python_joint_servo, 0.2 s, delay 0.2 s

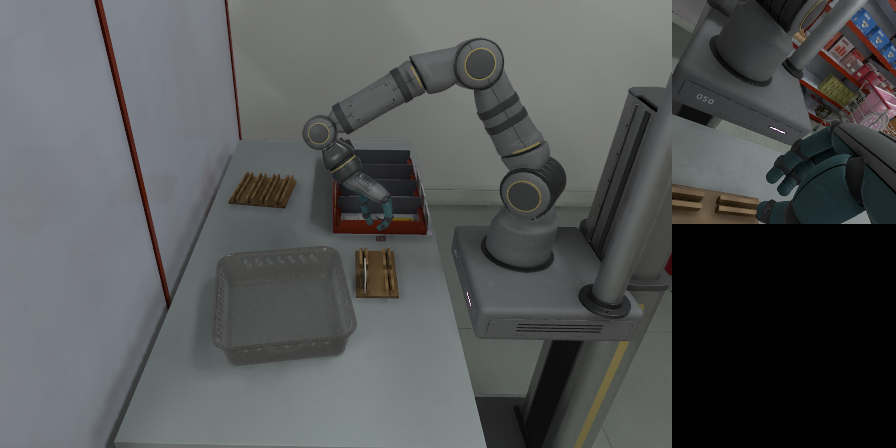R joints 35 28 37 98 3 95 -144, 364 5 144, -9 -3 -100, -85 52 6, 14, tips 12 26 105, 20 53 106, 5 53 105. Torso joints 569. Base. Camera 432 897 731, 1 -83 -55, -100 -2 0
arm.servo_j([0.607, 0.494, 0.652, 1.703, 0.052, 1.665, -2.508])
arm.gripper.move(0.014)
arm.move_thumb(0.012, 0.026, 0.105)
arm.move_index(0.020, 0.053, 0.106)
arm.move_middle(0.005, 0.053, 0.105)
torso.move(0.569)
base.move(0.000, 0.000, 0.000)

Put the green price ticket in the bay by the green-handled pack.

arm.servo_j([0.407, 0.705, 0.715, 1.562, -0.203, 1.714, -2.723])
arm.gripper.move(0.015)
arm.move_thumb(0.013, 0.025, 0.105)
